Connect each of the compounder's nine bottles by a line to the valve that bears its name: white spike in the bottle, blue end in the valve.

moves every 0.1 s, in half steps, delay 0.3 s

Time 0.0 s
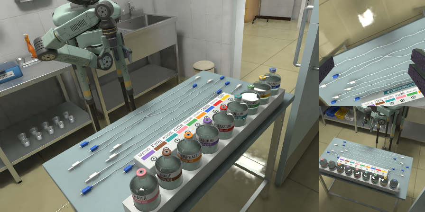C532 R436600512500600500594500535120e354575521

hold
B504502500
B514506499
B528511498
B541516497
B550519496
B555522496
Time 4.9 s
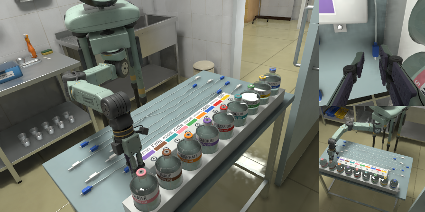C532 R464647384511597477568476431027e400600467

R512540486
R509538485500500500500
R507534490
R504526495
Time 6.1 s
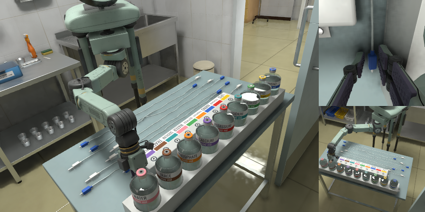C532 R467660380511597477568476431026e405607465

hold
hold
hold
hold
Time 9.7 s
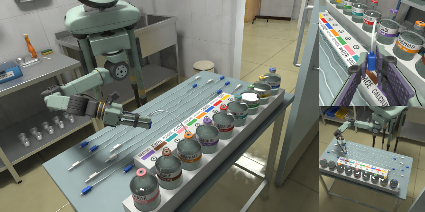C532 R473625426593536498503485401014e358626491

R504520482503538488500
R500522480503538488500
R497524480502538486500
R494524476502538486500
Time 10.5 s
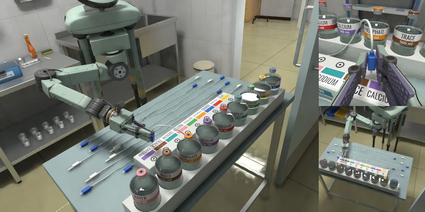C532 R474635417582519447446496416014e353599501

R500520470495520491500e524506466
R507518477495514494500
R507508487496508495500
hold
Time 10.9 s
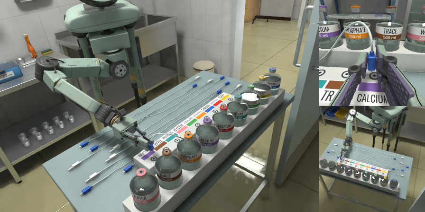C532 R473639411573511432432500427014e360591497

hold
hold
hold
hold
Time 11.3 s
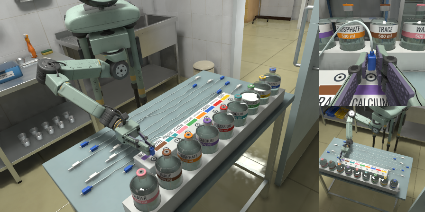C532 R474641409570508429428500430014e362593492

R500502500
R502508499500500503500
R502512499501500504500
R500510500
R500510500
R500512500
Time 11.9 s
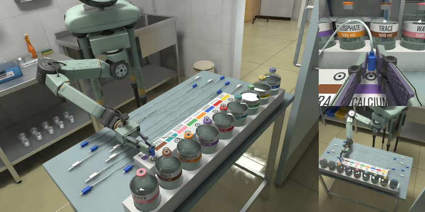C532 R474642409570509429429499430014e363593492

R501512502
R500510500
R500512500
R500516500
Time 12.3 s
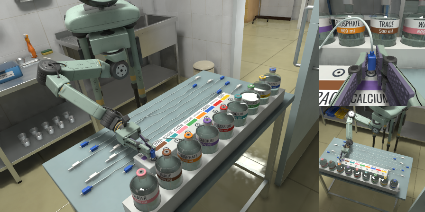C532 R474644409570509429429499430014e363594491

R500518500501500502500
R500520500
R500522500
R500526500
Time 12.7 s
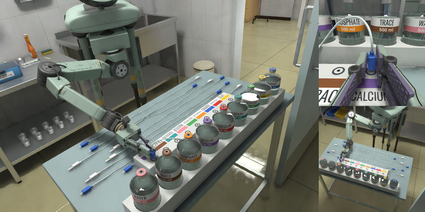C532 R474645409570508429429499430014e363596491

R500526500
R500526500
R499530498
R499536498
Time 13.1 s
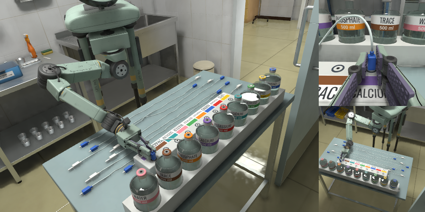C532 R474646409570507429429498430014e362598490

R500504497501500502500
hold
hold
hold
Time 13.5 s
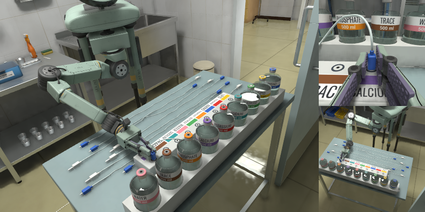C532 R474647409570505429429498430014e362600490

hold
hold
R500498497
R500494497
hold
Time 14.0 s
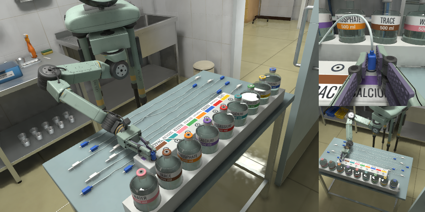C532 R474647409570506429429497430014e362599490

hold
R500500500
hold
R500500500500500500500
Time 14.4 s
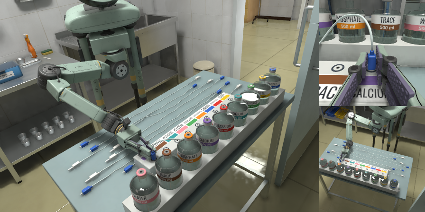C532 R474647409570507429429498430014e362598491

hold
R500500500500500500512
hold
hold
